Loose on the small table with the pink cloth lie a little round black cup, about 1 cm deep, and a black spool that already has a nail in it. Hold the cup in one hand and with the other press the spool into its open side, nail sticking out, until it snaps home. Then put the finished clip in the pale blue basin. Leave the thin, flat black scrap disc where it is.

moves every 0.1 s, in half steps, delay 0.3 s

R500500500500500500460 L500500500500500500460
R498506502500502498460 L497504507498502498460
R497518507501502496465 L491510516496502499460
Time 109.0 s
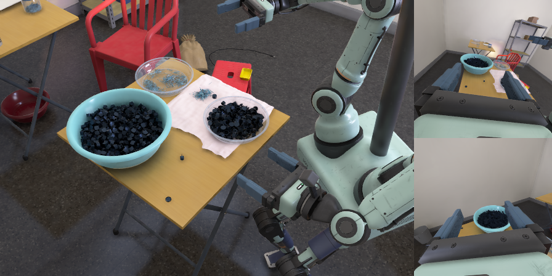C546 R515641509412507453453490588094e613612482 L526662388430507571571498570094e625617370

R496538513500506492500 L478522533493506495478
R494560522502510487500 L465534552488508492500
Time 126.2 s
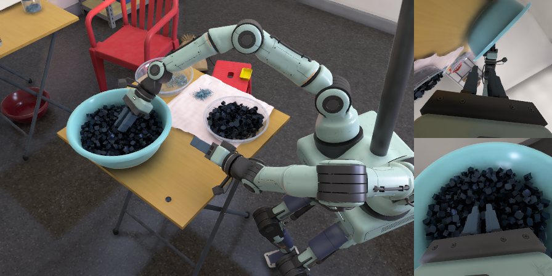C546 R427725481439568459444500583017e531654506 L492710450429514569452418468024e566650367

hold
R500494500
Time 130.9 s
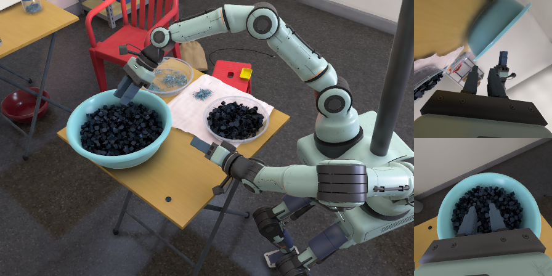C546 R432697484439568459444500583030e540640504 L492710450429514569452418468024e566650367

hold
hold
hold
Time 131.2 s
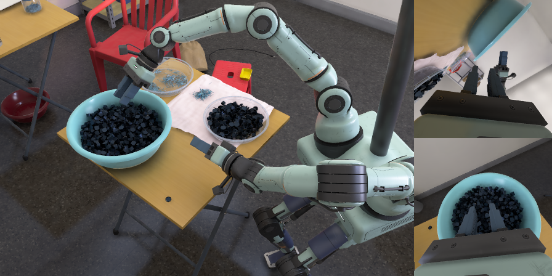C546 R432697484439568459444500583030e540640504 L492710450429514569452418468024e566650367

hold
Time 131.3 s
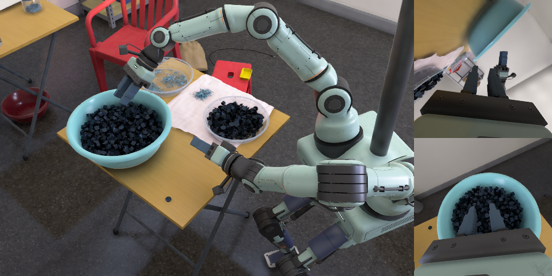C546 R432697484439568459444500583030e540640504 L492710450429514569452418468024e566650367

hold
hold
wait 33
done
